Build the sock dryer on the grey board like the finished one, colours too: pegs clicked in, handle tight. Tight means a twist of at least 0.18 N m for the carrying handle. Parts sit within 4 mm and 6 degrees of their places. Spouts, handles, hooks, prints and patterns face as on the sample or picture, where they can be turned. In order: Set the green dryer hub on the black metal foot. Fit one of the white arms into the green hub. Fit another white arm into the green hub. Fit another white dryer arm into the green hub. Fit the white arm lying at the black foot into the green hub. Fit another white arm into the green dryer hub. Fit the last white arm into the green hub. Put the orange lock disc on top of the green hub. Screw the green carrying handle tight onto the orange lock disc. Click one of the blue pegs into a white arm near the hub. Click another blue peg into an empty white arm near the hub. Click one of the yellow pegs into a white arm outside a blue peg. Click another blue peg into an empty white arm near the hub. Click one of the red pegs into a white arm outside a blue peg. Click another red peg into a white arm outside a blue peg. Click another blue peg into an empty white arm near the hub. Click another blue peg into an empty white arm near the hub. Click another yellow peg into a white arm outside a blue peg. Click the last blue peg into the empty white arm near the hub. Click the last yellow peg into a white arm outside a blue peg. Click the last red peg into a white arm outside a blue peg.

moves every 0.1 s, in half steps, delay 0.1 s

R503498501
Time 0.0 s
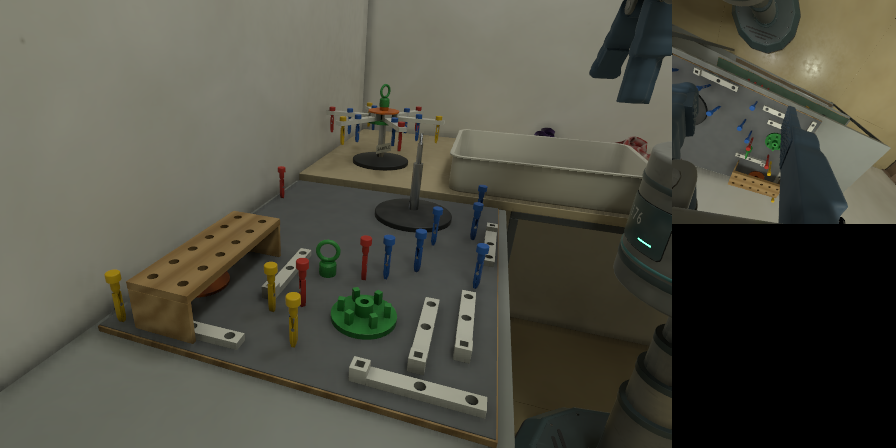C524 R587522381500600500482500402090e660409418

B502503500
B508512500
R500498500 B516523500
B523534500
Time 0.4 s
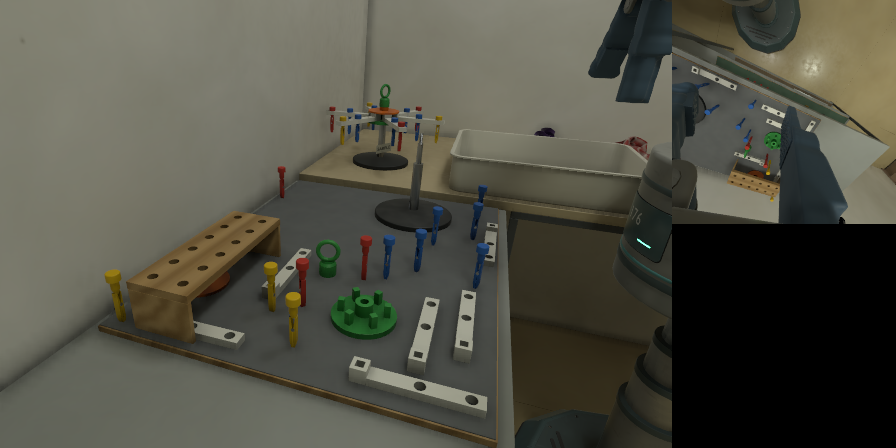C524 R583522377500600500482500402090e655409413

B529542500
B533547500
R502498499 B535550500
B534550500
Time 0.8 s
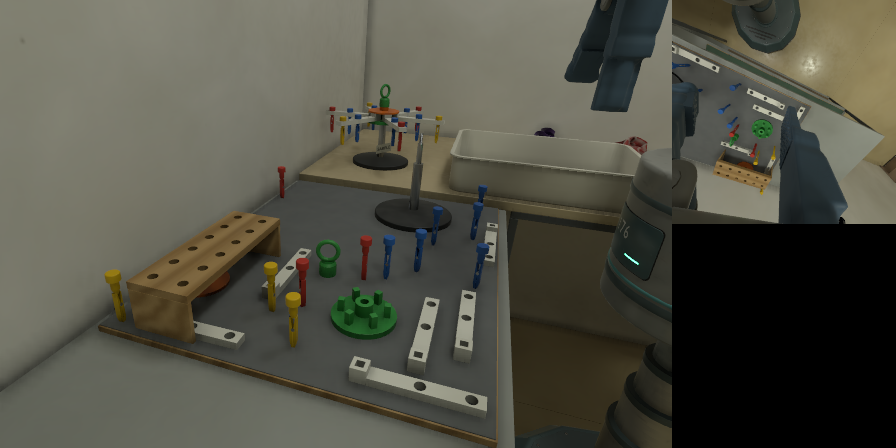C524 R566522359500600500482500402090e638409396

B532547500
B528541501
B523533501
B515522500
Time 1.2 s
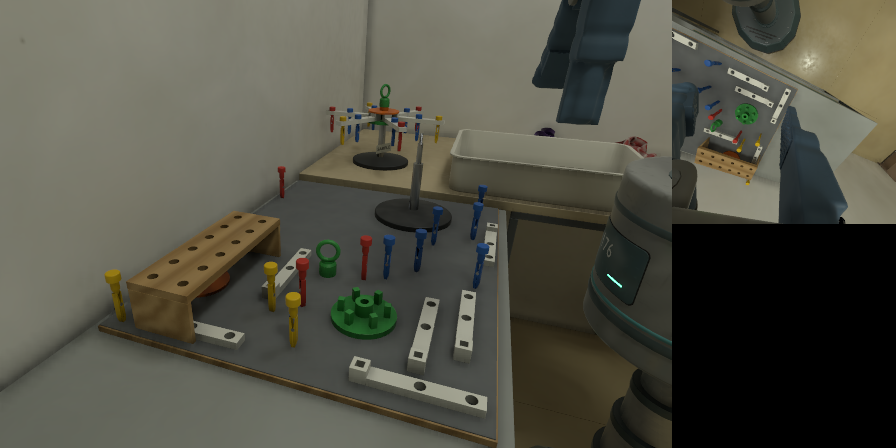C524 R550522343500600500482500402090e623409381

B507511500
hold
hold
hold
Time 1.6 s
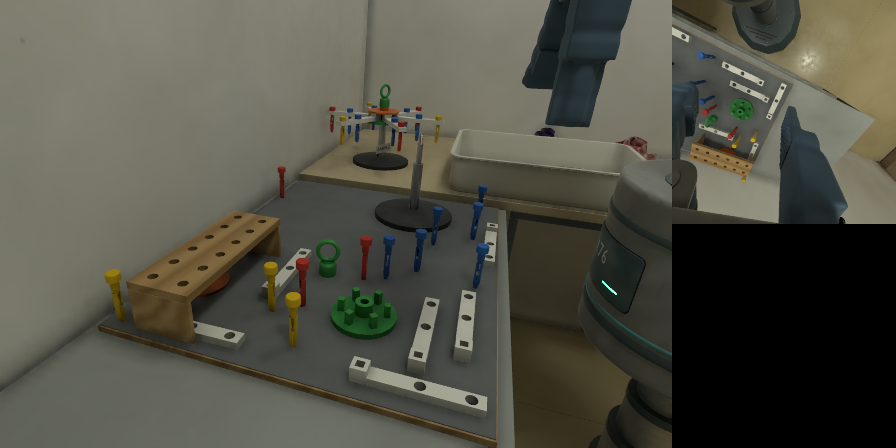C524 R549522342500600500482500402090e621409379

hold
R490512511500496500500
R482526524498490501500
R470542536496486500500
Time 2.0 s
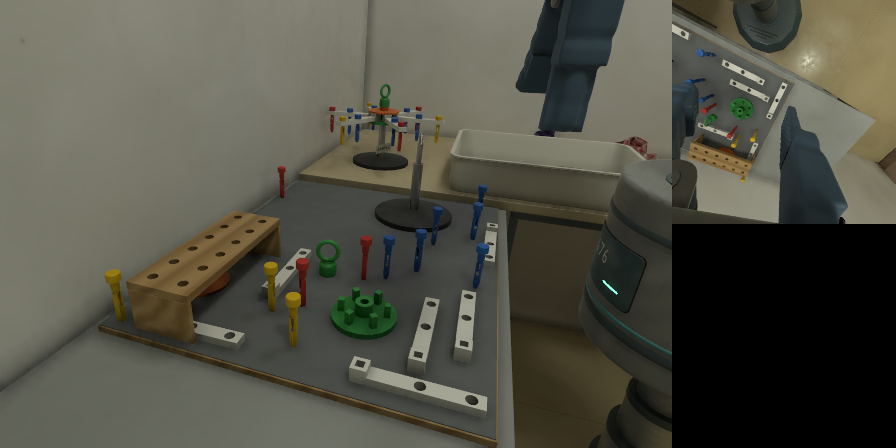C524 R546525344500600500486500401090e618409378

R460552542496482500500
R452562549497478502500
R448570554497476502500
R445572557496474500500
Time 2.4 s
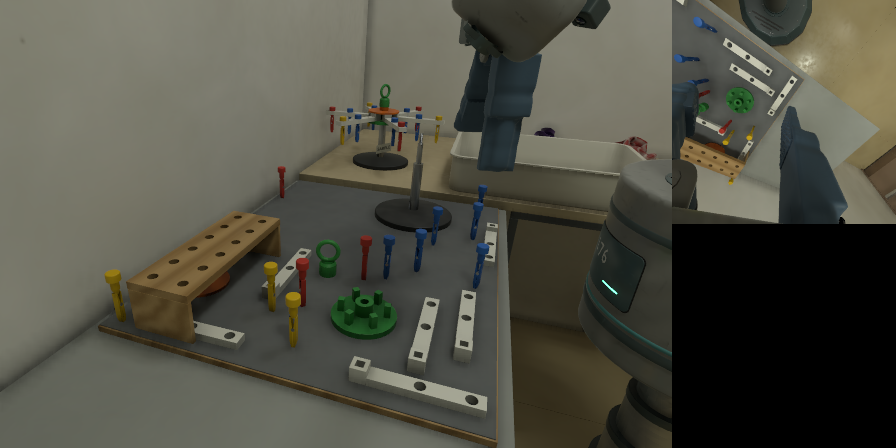C524 R535539353501600496502496400090e605413378

R444572558496474500500
R446572559497476502500
R449570555497476502500
R454560548497478502500
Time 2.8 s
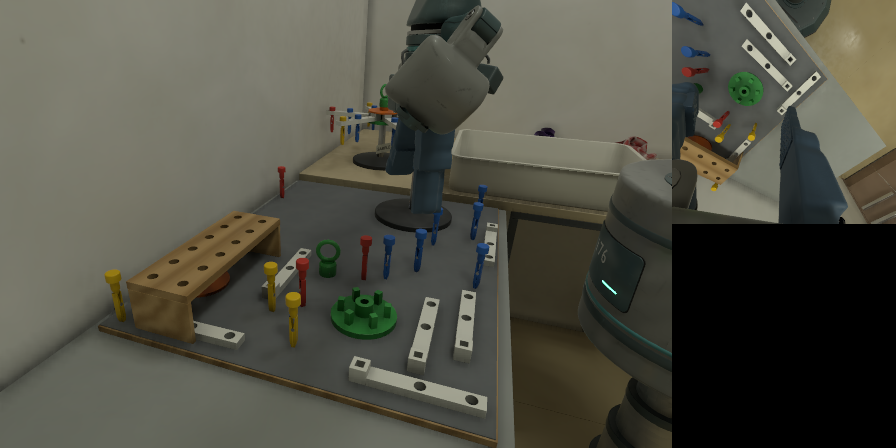C524 R523555366502600493521493402090e587422381

R461550541498482501500
R473536530498488501500
R483524522498492501500
R493510511
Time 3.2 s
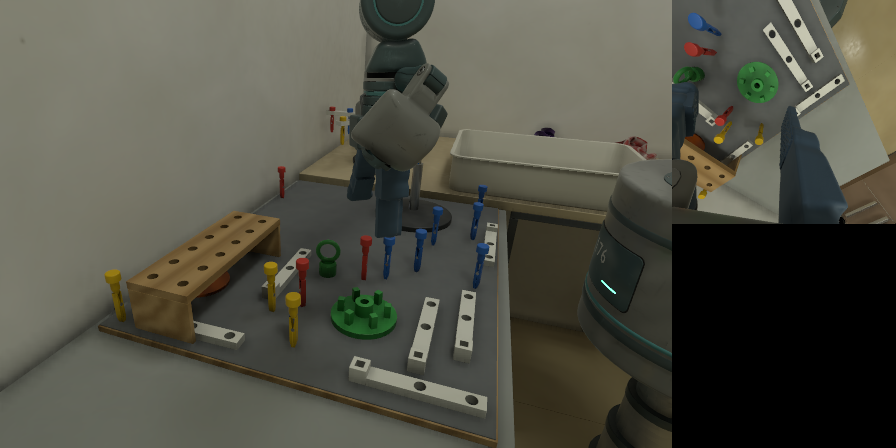C524 R516564372503600491531491405090e577429384

hold
R503496501501500502500
hold
R501500502
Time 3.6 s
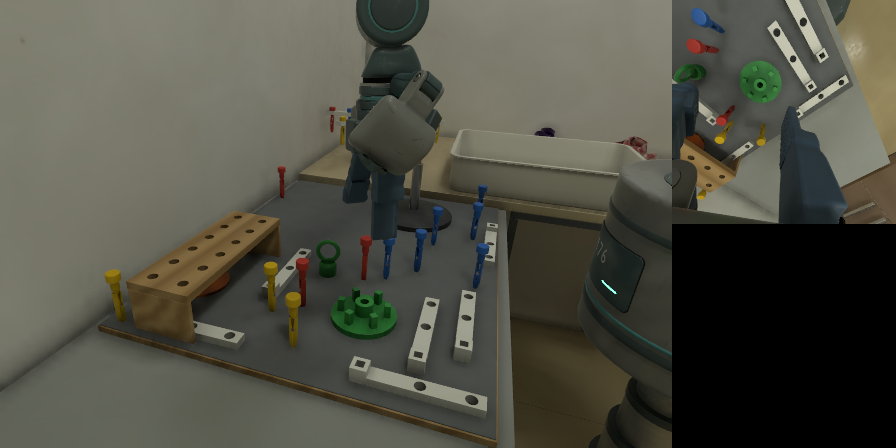C524 R516565373503600491531491405090e577429384

R501506502e495512499
R503518501e496526500
R503534501e496540500
R503546501e493548500
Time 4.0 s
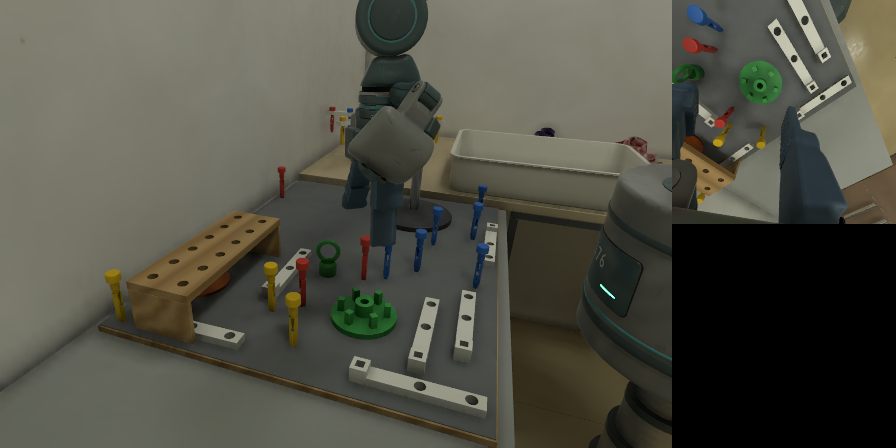C524 R516570373503600492531491405090e576433384

R503550501e490550499
R503544501e493546500
R503536501e497542499
R503532501e498542501
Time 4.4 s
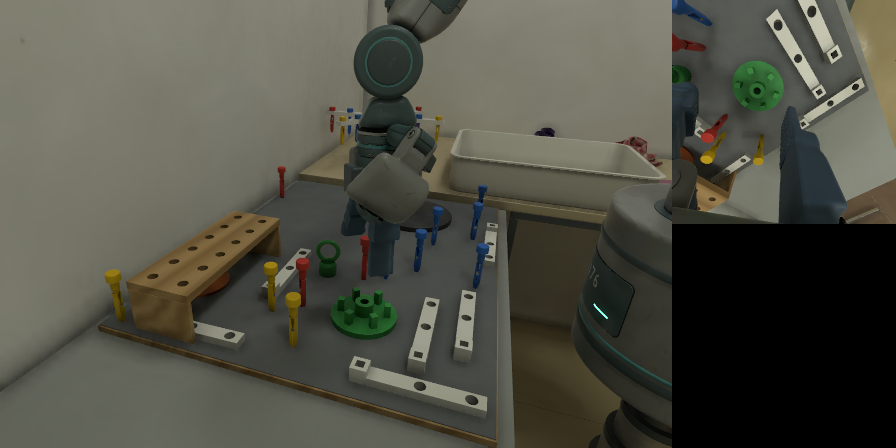C524 R516580373503600492531491405090e576443384

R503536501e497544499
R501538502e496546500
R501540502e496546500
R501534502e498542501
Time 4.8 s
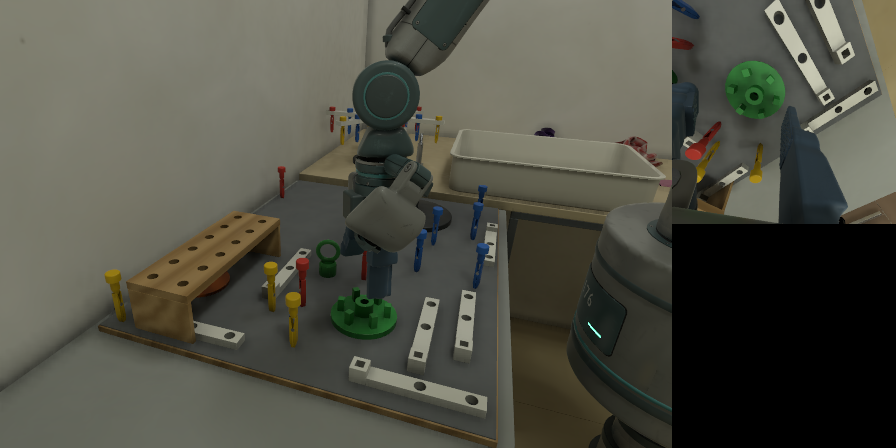C524 R515589373503600492531491405090e576452384

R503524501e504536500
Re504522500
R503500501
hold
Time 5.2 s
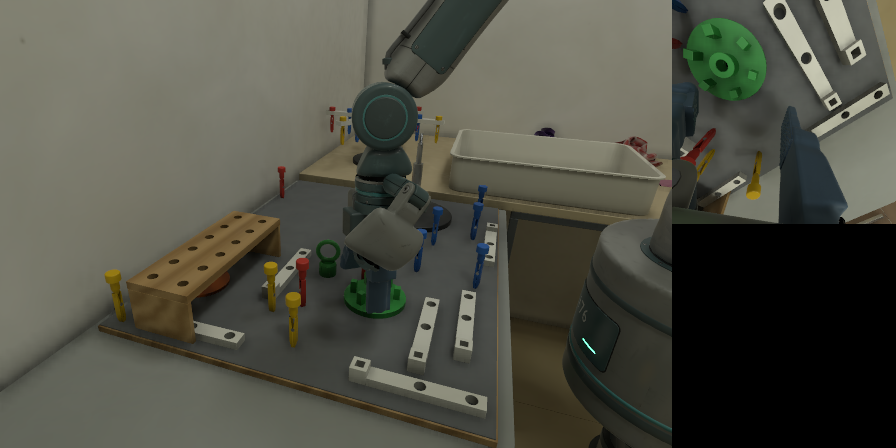C524 R516592373503600492531491405090e577456384

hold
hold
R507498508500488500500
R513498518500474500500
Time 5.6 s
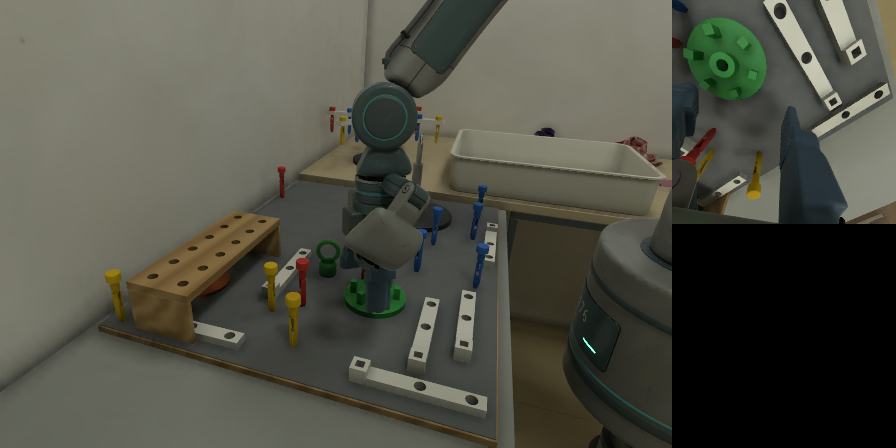C524 R516592373503600492535491407090e577456384

R518498527500464500500
R524498533500456500500
R528498539500446500500
R528496544500438500500
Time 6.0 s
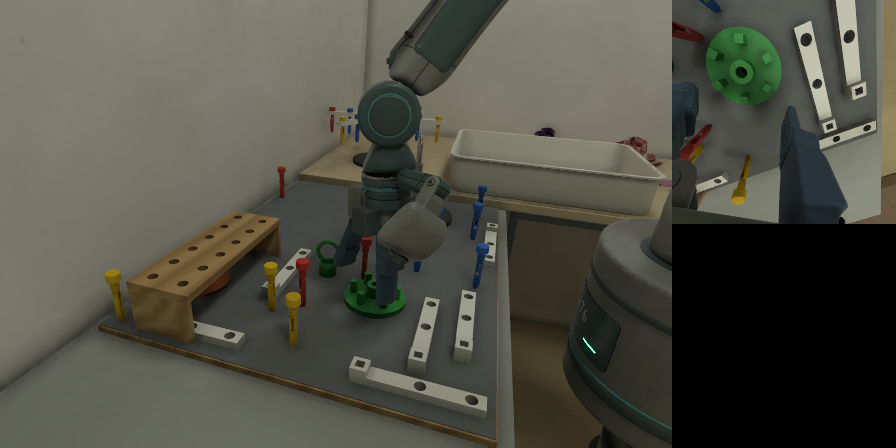C524 R520592380505600493563491423090e578455387

R529496546500436500500
R528498544502438499500
R527498538502446499500
R521498532500456500500
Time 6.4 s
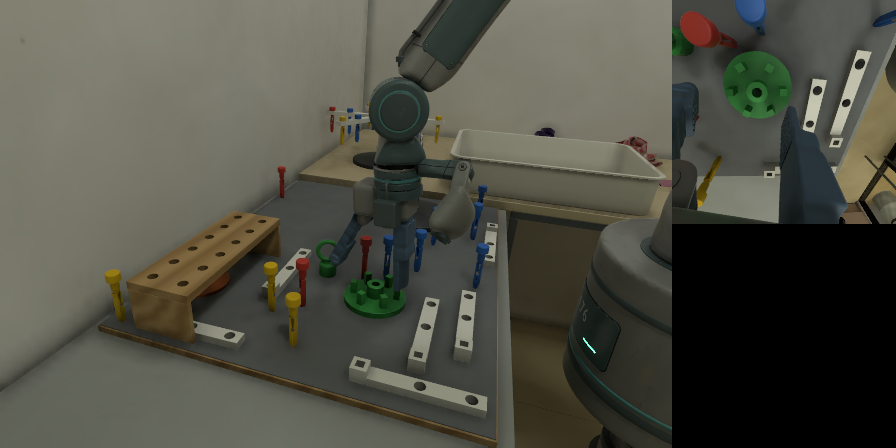C524 R526592390508600496591491459090e580454391

R516498523500468500500
R512498516502478499500
R508498509502488499500
hold
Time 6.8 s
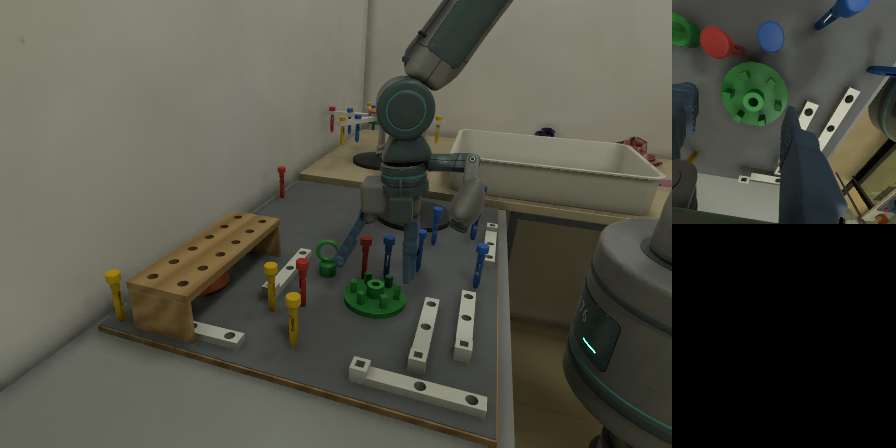C524 R528592393509600498597491476090e581453392

hold
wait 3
R502496499
hold
R503496501
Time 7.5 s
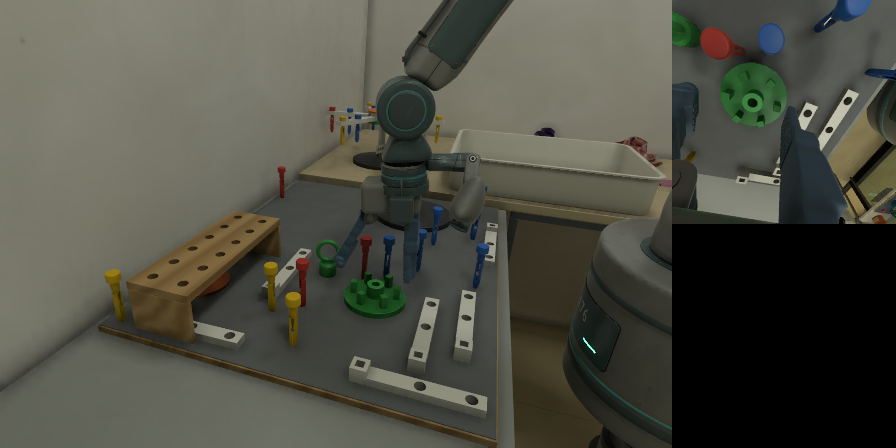C524 R528592393509600498597491476090e581453392

hold
hold
R502504499
R502512499
R502520499
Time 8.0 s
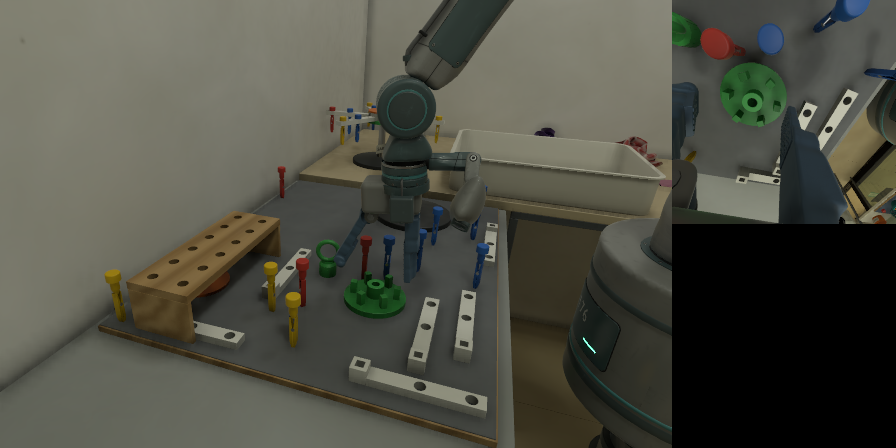C524 R528593393509600498597491476090e581454392

R503526501
R503526501
R500524500
R500518500
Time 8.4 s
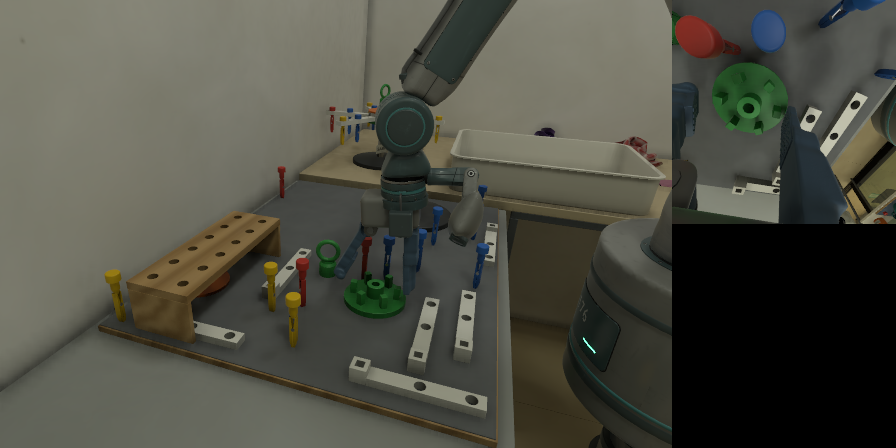C524 R528599393509600498597491476090e577457392

R500514500
R500506500
hold
hold
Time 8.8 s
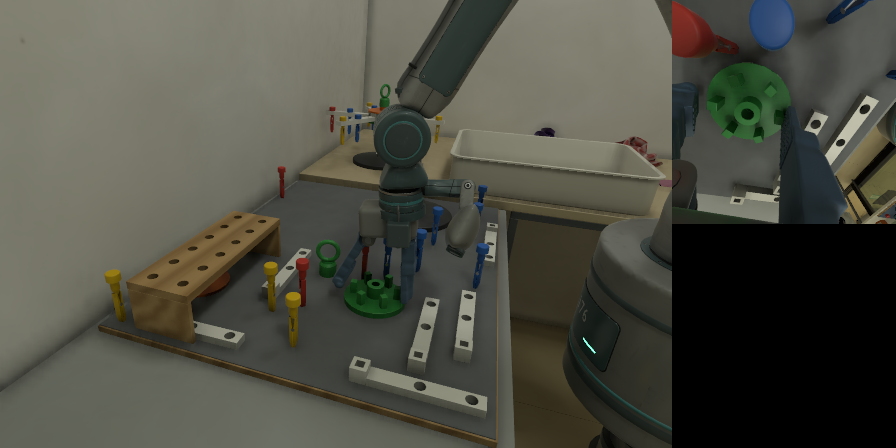C524 R528602393509600498597491476090e575458392

R503498501498500501478
hold
hold
hold
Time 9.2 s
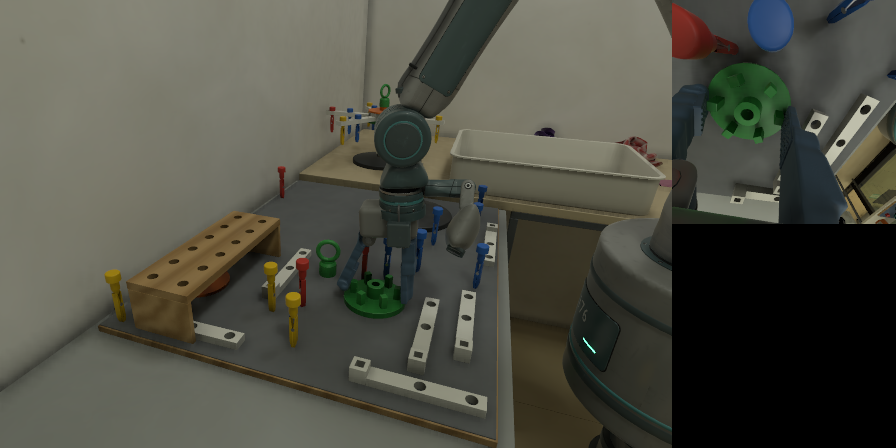C524 R528601393508600497597491476080e575458392

hold
hold
hold
R501478502
R501452502
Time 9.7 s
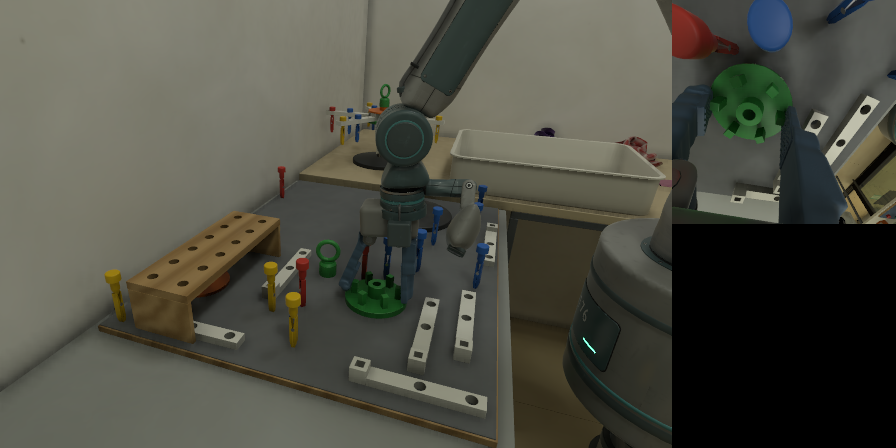C524 R528600393509600498597491476079e576457392

R502426499
R503410501
R503394505
R506388515500502500500
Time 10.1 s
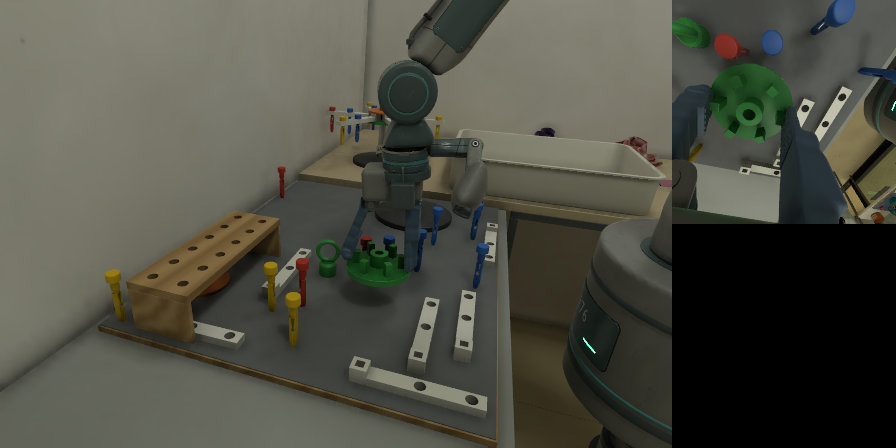C524 R528581394508600497597491476079e589448392

R516398544500506500500
R524414574500510500500
R530440596500514500500
R535460607502516499500
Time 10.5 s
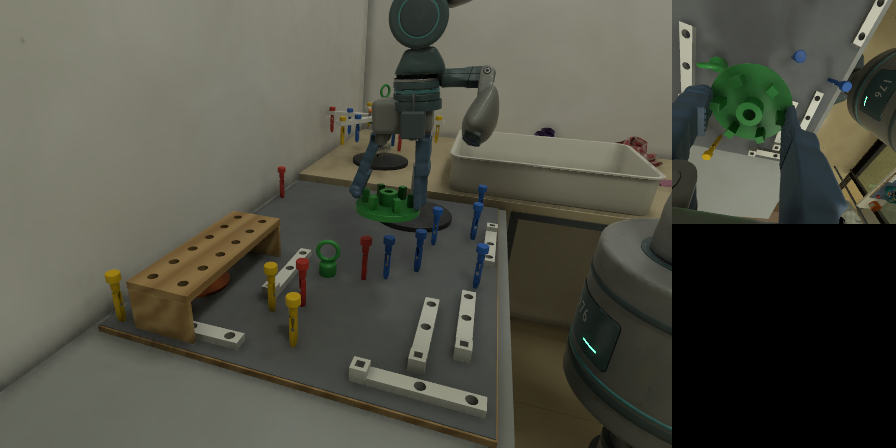C524 R533563408507600496595492470079e603441396

R538470612502518499500
R537470615502518499500
R539470614502516499500
R538470612502516499500
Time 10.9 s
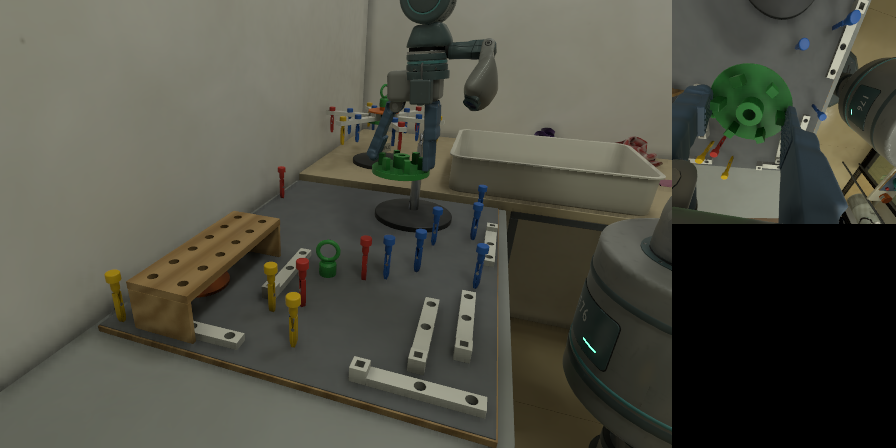C524 R540556432507600495590491458079e609440403

R537470611502516499500
R535472607503516498500
R532476595504514500500
R526480577503512501500
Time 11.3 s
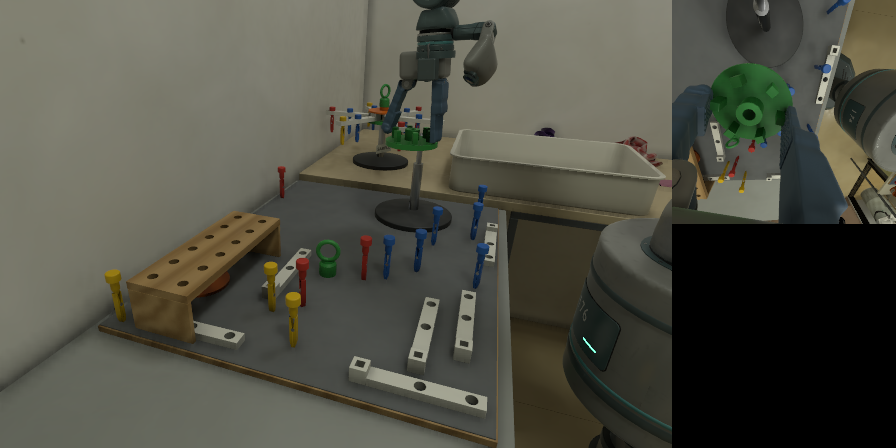C524 R548550455507600494585491447079e611441410

R520486558502508499500
R513492539502506499500
R507496519
hold
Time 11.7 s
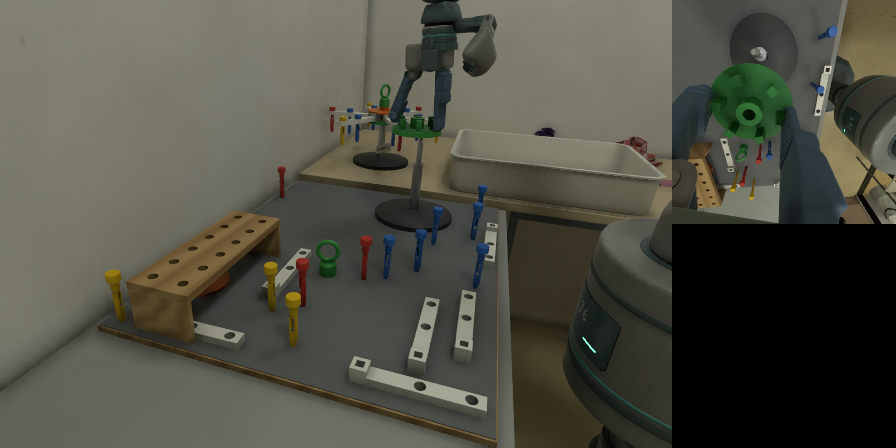C524 R551549465507600494582491443079e611441414

hold
hold
hold
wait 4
R506496510
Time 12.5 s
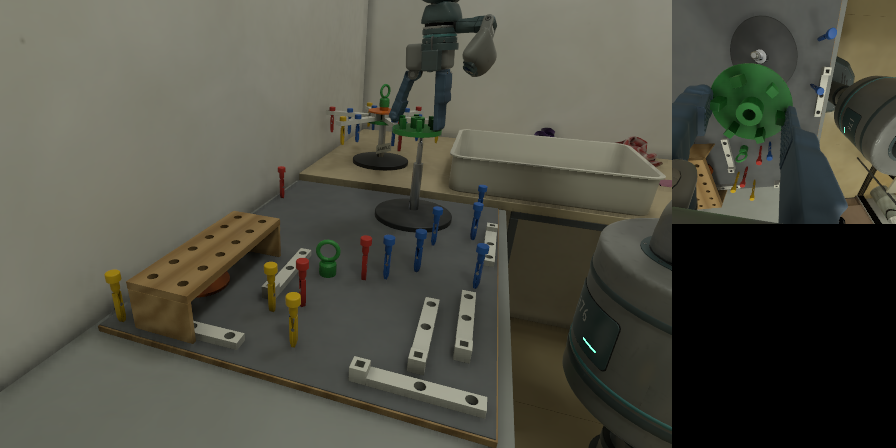C524 R551549465507600495582491443079e611441414

R512496525
R518496538501502502500
R520498542
R520500542503500501500
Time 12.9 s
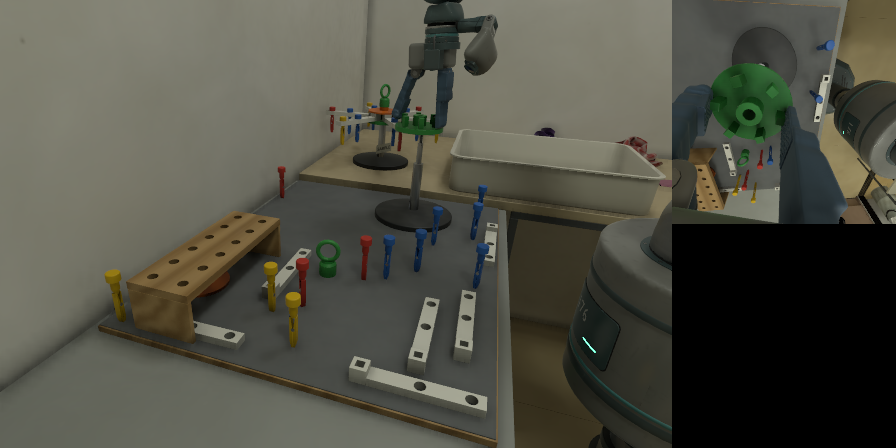C524 R554549472506600495582492443079e612442417

R517506537
R511518523503500501500
R507532508
R504532500
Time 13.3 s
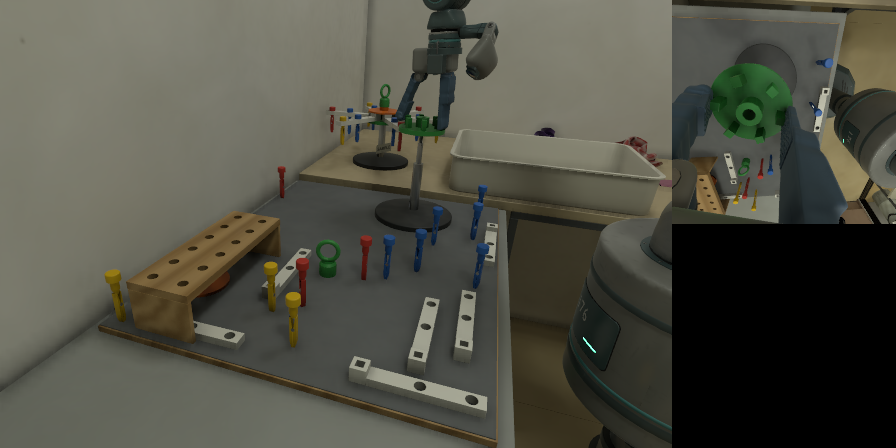C524 R556553478506600496582493443079e610444421

R501526497
R501520497
R502516499
hold
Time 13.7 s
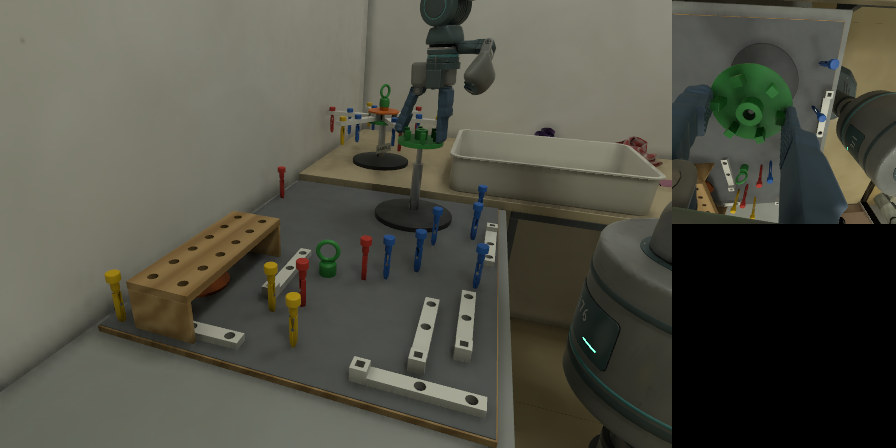C524 R556559478506600496582493443079e609445422

R502500496
hold
hold
R502512499
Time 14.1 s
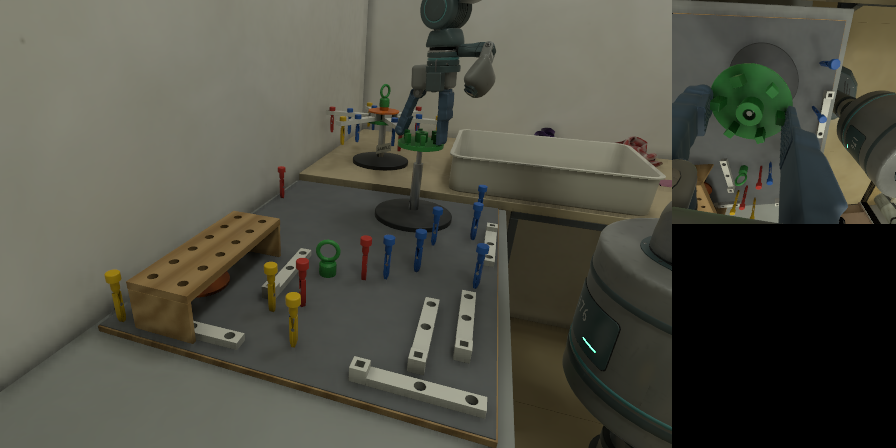C524 R556559478506600496582493443079e609445422

R502526499
R501532497
R501532497
R501526497
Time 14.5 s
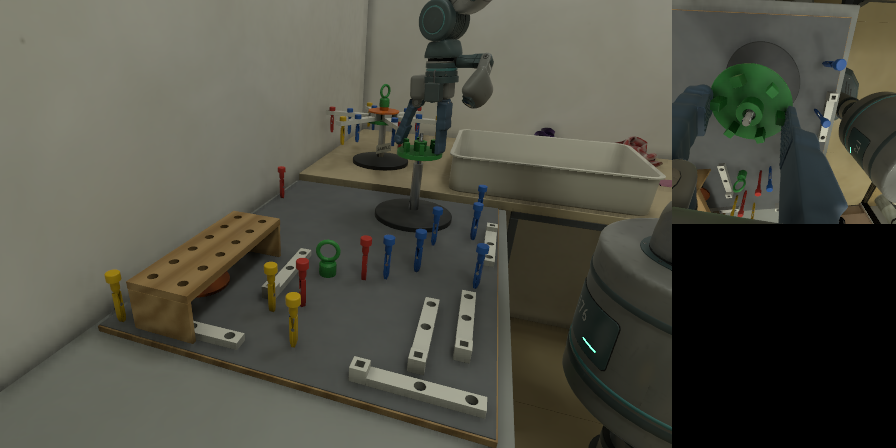C524 R556566478506600496582493443079e606447425

R502518499
R503508498
hold
hold
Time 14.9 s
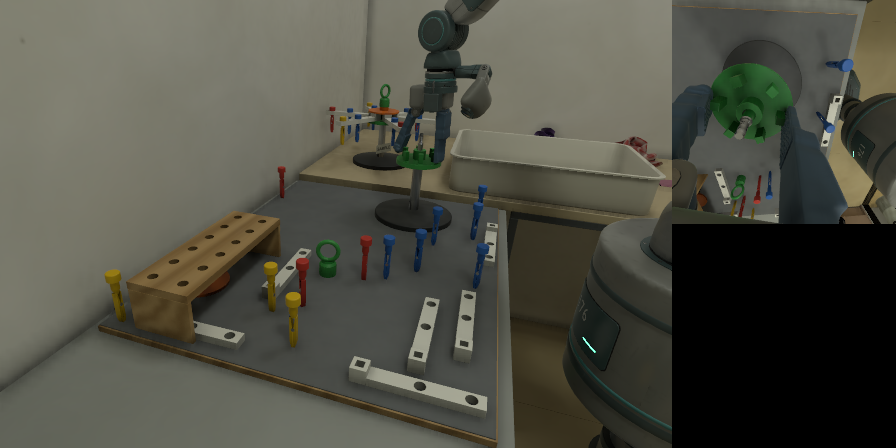C524 R556569478506600496582493443079e606448426

R501498497
R501498497500500500510
R501498497500500500509
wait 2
R501494497
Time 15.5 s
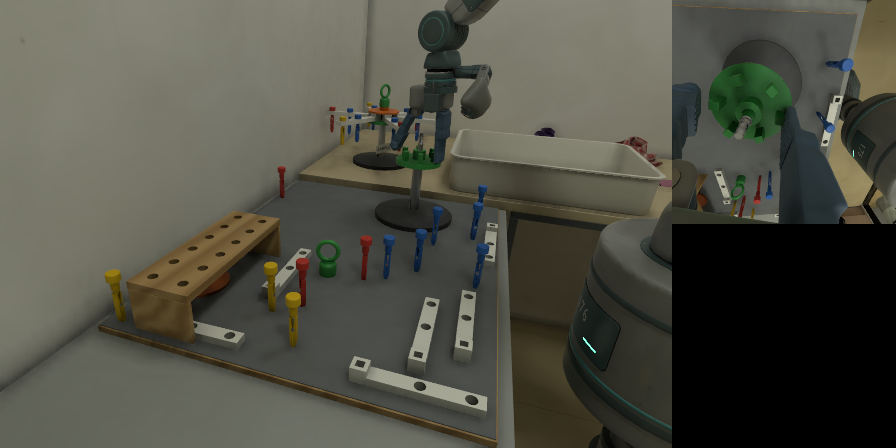C524 R556569478506600496582493443088e605448426

R502478496
R505462497
R505458497
R503464498
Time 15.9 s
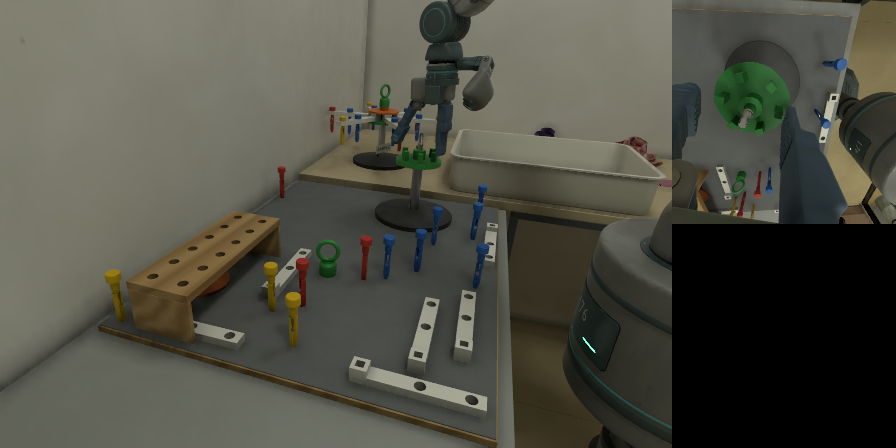C524 R556563478506600496582493443088e608446423

R501478497
hold
hold
hold
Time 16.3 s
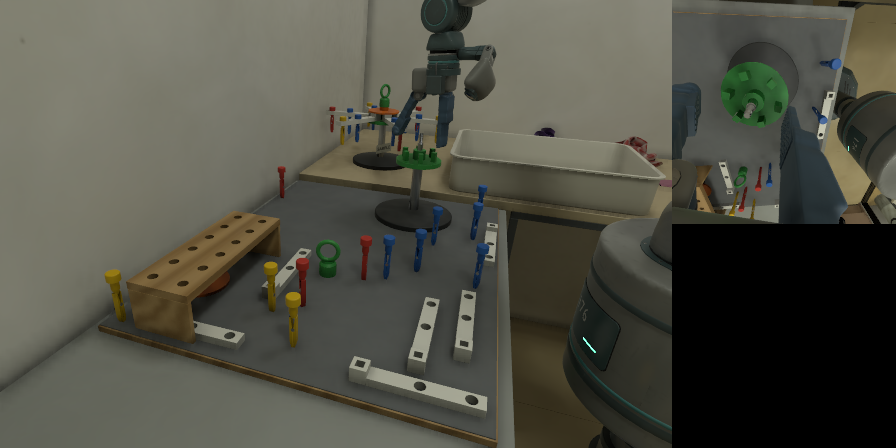C524 R556561478506600496582493443088e609445423

R501474497500500500460
R497454495500506500460
R480452477500524500460
R460468459500544500460
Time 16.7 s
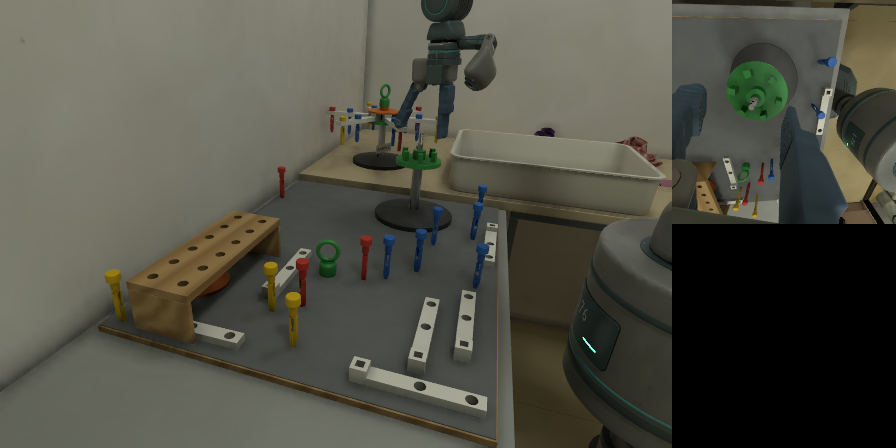C524 R554554476506600495577493436062e610444420

R439494443499562498467
R427518434497574499500
R423534431497578499500
R425538430498580501500
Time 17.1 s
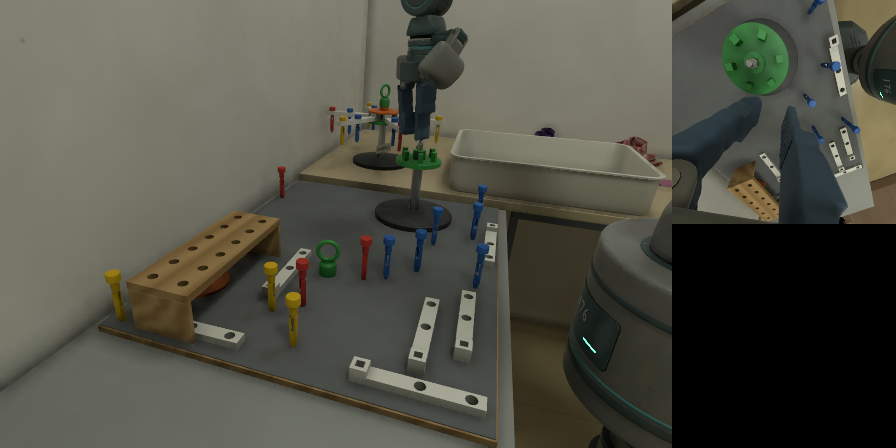C524 R539556463504600492535491407029e603446418

R424538429498580501500
R422538430497580502500
R422538430498580504500
R422538430499582503500
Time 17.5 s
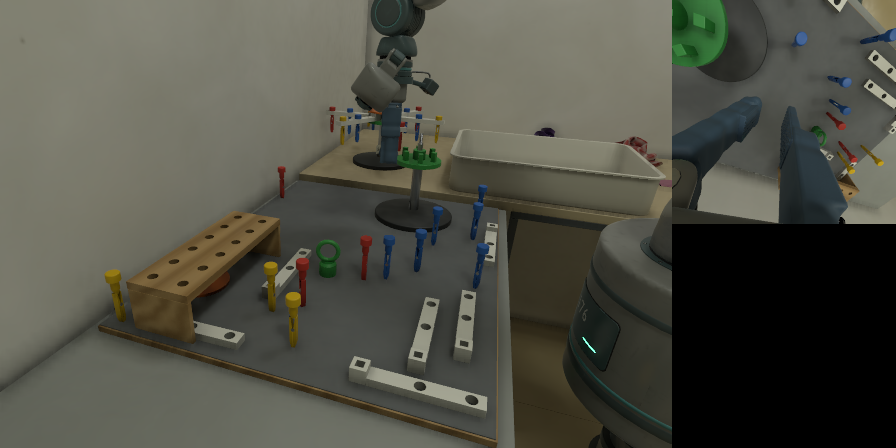C524 R522565448498600490475490404029e594449415

R422538430499580503500
R421538432498580504500
R423540431498580504500
R423540431498580504500
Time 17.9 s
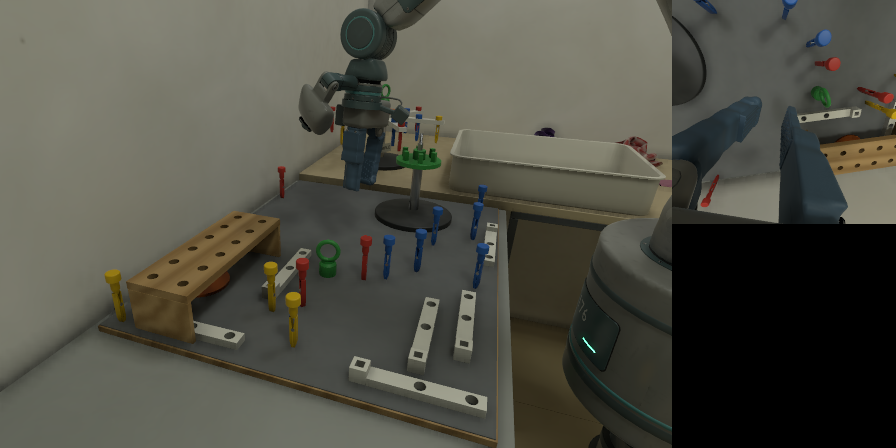C524 R505574433492599493425489435029e583455411

R421538432500580504500
R422538434500580504500
R424542433500580504500
R428544436500576504500
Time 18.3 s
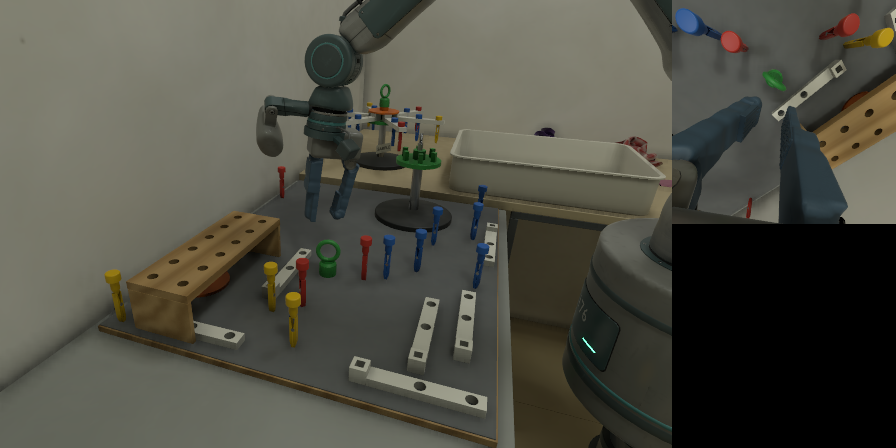C524 R488583419488599499401488489029e571463404

R438544446500566504500
R453542458499552503500
R470538473499534503500
R486532487501518502500
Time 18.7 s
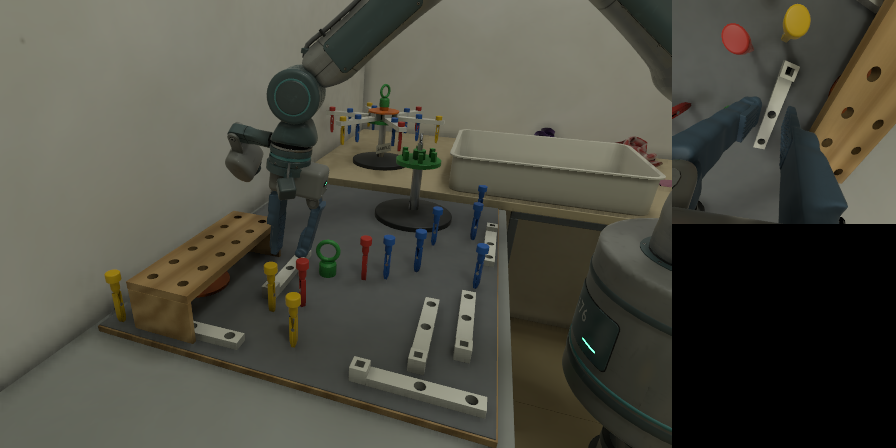C524 R477593409487599504405487528029e562472398

R495518496
hold
hold
hold
hold
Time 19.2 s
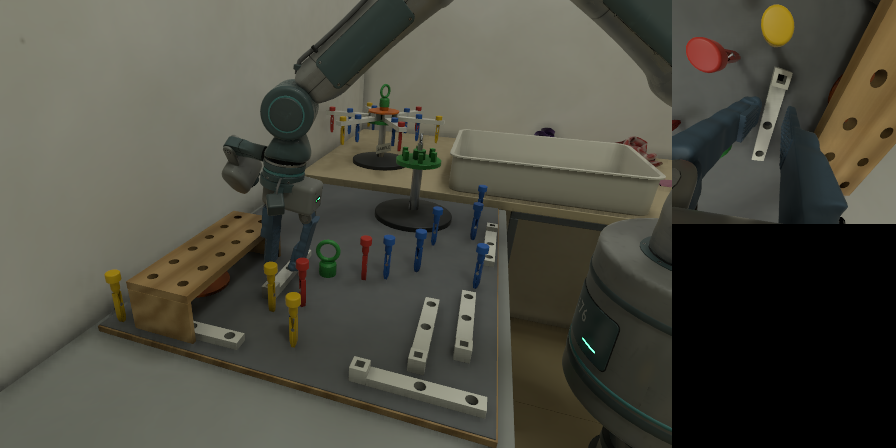C524 R476595408487599505406486531029e560474398

hold
R504498502
hold
R502496503
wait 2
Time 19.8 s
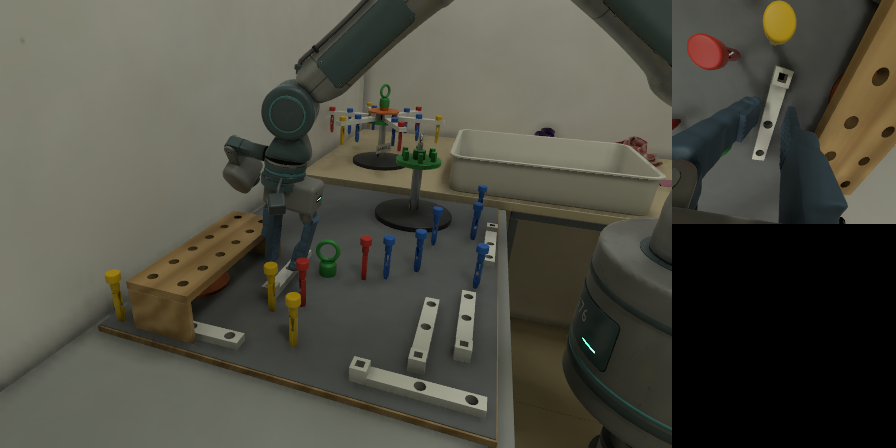C524 R476595409487599505406486531029e560474398

hold
R503506501
R501518502498500501500
R501532502
R503538501
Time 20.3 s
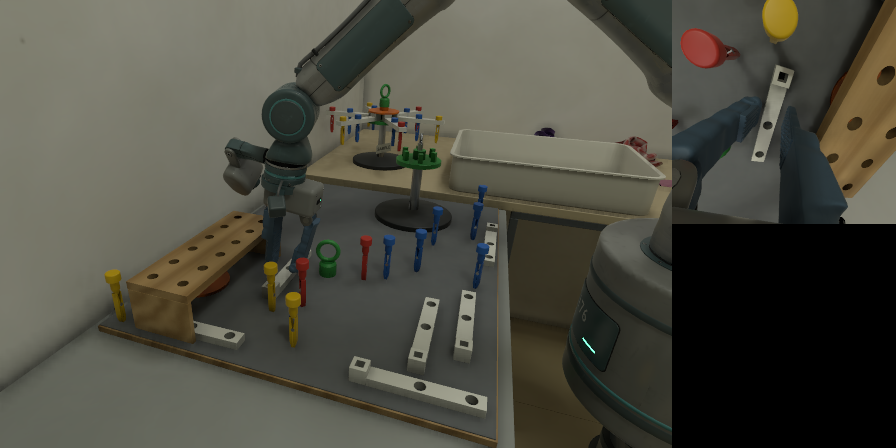C524 R476598409487599504406486531029e559476399

R504530500
R503518498
hold
hold
